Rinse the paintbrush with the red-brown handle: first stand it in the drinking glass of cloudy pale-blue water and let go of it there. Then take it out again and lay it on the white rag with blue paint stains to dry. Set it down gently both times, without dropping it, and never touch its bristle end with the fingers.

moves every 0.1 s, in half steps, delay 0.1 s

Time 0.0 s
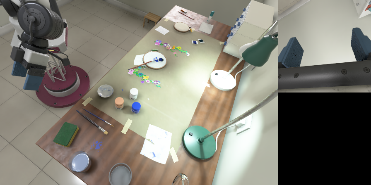C557 R416608324463568437572479434094e358478452

hold
R510506508501498494500
R523516524501498485500
R541530540502496473500
R557542555503492465500
R567546563501492459500
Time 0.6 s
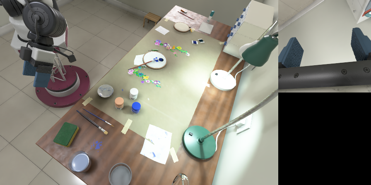C557 R424614332477574437570467436094e357478455

R570548569501492457500
R572548568503492456500
R572548570505492456500
R572550570507492456500
R573548572509490455500
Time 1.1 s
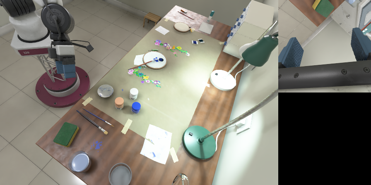C557 R443627350511578438556444439094e357480461

R571548573515490456500
R571548573521490457500
R571550573526490460500
R571548575531490463500
R562542569532490469500
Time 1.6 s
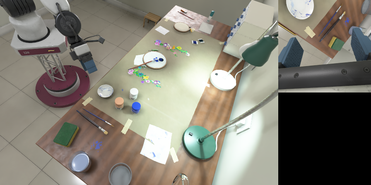C557 R461639369544578456539439431094e359487463

R548534553530492477500e544486466
R540528543526494486500e544488466
R537526541524494489500e539494471
R541530547528494490500e543498470
R544534554535494492500e549504469
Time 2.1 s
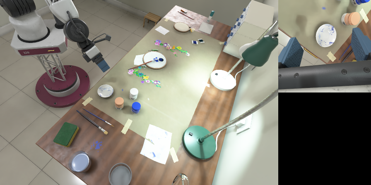C557 R473647382557579478535452419094e370485455

R549538559538492496500e553512468
R555544566541492501500e557522471
R559548573544492505500e566528472
R558544569543494509500e569526471
R550540563535494511500
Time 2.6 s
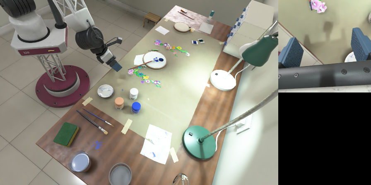C557 R487658399555582511541485410094e385490448

R539532549525496511500
R530522535516498509500
R516510517509498504500
hold
R500500500
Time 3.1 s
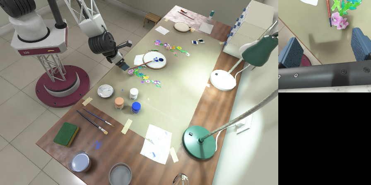C557 R493663407550583524543500410094e394493446

hold
R502500500500500500460
R513502503500500500460
R533508509502500498460
R557514516501500496500
R576520522503500493460
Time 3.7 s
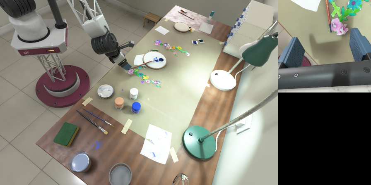C557 R499665409551583524543500410074e399495446

R581520524503500493460
R572522523503500493470
R557520518
R538524514502500498500
R524524509502500498500
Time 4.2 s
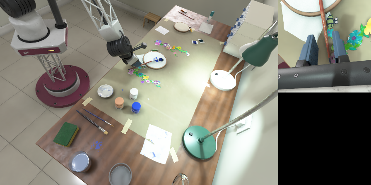C557 R516670414554580526543500410030e410503445

R518526506
R511518504
R504508501
hold
R500500500500500500470
hold
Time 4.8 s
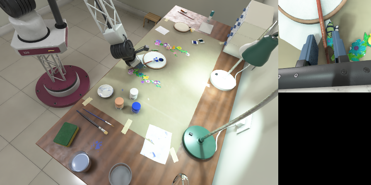C557 R519674415555579526543500410030e413506445

hold
hold
hold
hold
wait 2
R500474500502500498500
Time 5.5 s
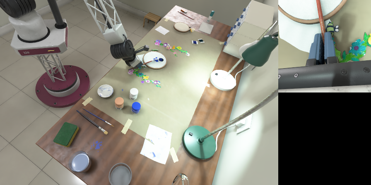C557 R519674415555579526543500410005e413506445

R497446497501500496500
R491418479497500495500
R483408461494500493500
R469418433487500488500
R456442411481498488500
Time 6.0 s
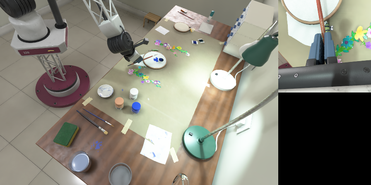C557 R516657409559577524543495410005e400496447

R451460396473500487500
R450468392469502488500
R448474390463504491500
R448472390459506492500
R448474390455508499500
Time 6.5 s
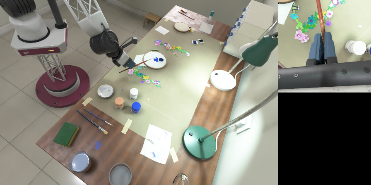C557 R503647382567574503541467415005e387493444

R448476390452508506500
R446476393452510512500
R446474393450510517500
R446474393452510523500
R444476393457512528500
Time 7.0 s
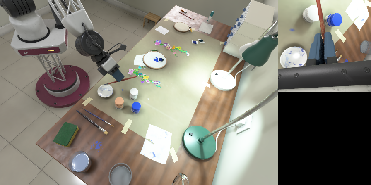C557 R489640353560573467540437433005e376495446

R448476401464512530500
R449476405468510531500
R452478410476506532500e515480464
R455480415482506532500e516480462
R454480418486506532500e512486461
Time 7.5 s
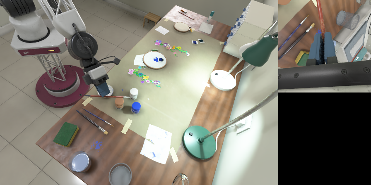C557 R476634328537573443554433449005e377492439

R450478408488504531500e510492459
R446476399490502531500e506496454
R444476393492502530500
R445474395494500528500
R448474401493500524500
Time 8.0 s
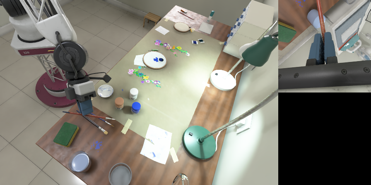C557 R462628302515575435569445453005e378491427

R452476408492500520500
R462482426493500516500
R472486445494498511500
R487492470
hold
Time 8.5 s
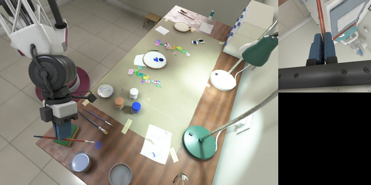C557 R452623283505573432577454457005e377493419

R500498500
hold
R500500500
R490502490
R474502475
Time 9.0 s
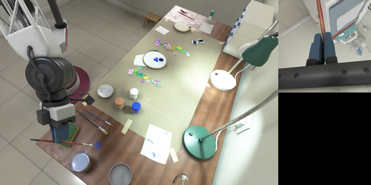C557 R451623282505573431577454457005e376493419

R458506456498500502500
R447512442
R456532448498500502500
R482554471498500502500
R504572491
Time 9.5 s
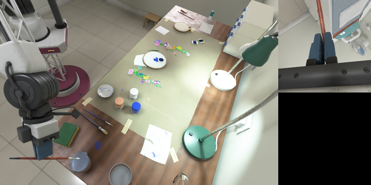C557 R441629270504572431578455457005e375498411

R518572500
R519564504
R515552505
R511538502
R509528502
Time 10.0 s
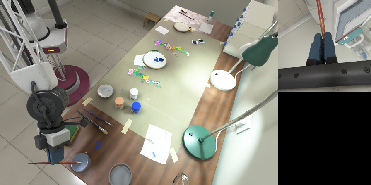C557 R445645271503572431578455457005e380506405

R509520502
R509518502
R504514501
hold
hold
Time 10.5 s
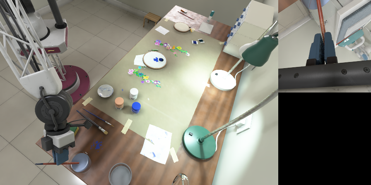C557 R447649271503572431578455457005e382508404

hold
R500500500500500500519
hold
hold
hold
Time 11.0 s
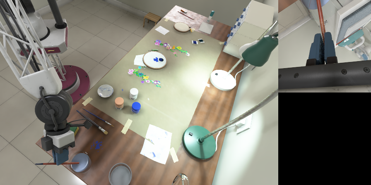C557 R447648271503572431578455457005e382508404

hold
hold
R500500500500500500536
R495486505
R486466511
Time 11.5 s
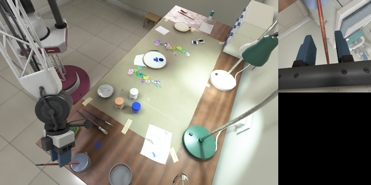C557 R446648272503572431578455457053e382508405

R483450514
R481452516
R486464511
hold
hold
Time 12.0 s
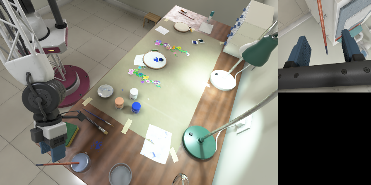C557 R443638274504572430578455457060e377501410

hold
hold
R505516497507496496470
R512532491512492491500
R516542488514492491500
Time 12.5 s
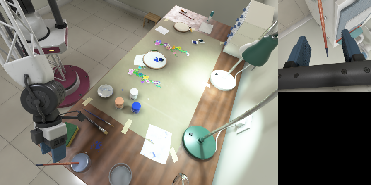C557 R444641274507575434578455457060e378502407

R516538488512492491500
R514534491509494494500
R511528494505498497500
R507516496
hold
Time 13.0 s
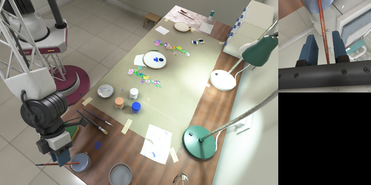C557 R447649271513579440578454457030e380505401

hold
R500500500500500500470
hold
hold
hold
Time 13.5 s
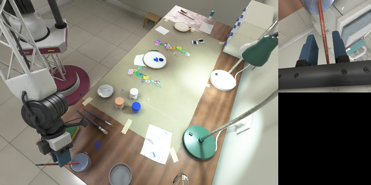C557 R447649271513579440578454457023e380505401

hold
hold
hold
hold
R494482499
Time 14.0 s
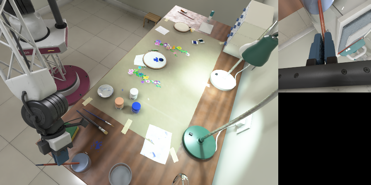C557 R447649271513579440578454457005e380505401

R487460497
R480430492
R476412491
R482400494501506496500
R498410500502514489500
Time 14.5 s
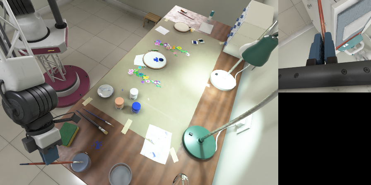C557 R443631270513579440576453456005e374497408

R532450514504524479500
R560496524506534472500
R576520529507540468500
R580520532507540468500
R578522532507540468500
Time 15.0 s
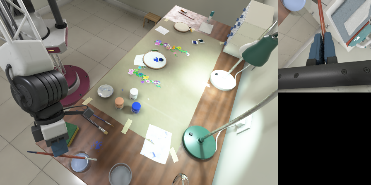C557 R457628276514579440547441434005e379497412

R578522530507540468500
R578524532507538468500
R578524530507538466500
R578526532509540465500
R578528530509540467500
